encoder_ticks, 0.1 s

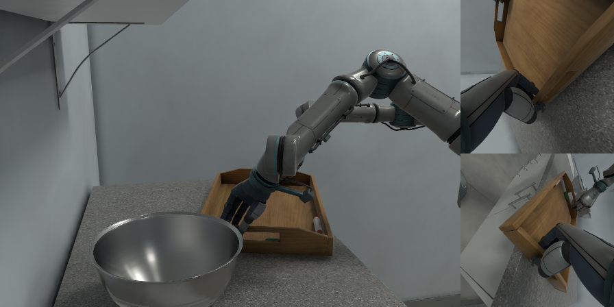R joints 88 22 93 70 -51 -71 -62, 623 49 38, 44 7 -90, -42 90 -14, 5, tips 15 40 120, 20 60 122, 3 60 121, -12 60 119, -28 59 108. L joints 126 -4 -58 99 -107 75 -3, 521 505 47, 28 48 -83, -57 78 25, 6, tips 17 -39 121, 25 -60 122, 5 -60 121, -13 -59 119, -27 -59 108. Torso joints 786. Camera 63 1227 455, 53 -81 -25, -84 -55 0
3051,2293,3108,2849,1463,1236,1344,5,15,40,120,20,60,122,3,60,121,-12,60,119,-28,59,108,3479,1997,1383,3174,831,2905,2020,6,17,-39,121,25,-60,122,5,-60,121,-13,-59,119,-27,-59,108,786

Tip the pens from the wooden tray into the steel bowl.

3052,2291,3104,2846,1461,1231,1352,0,16,48,115,20,55,121,3,58,120,-12,60,119,-27,58,107,3470,2003,1385,3165,823,2909,2030,0,17,-48,117,23,-55,121,5,-57,120,-13,-58,119,-27,-59,108,783
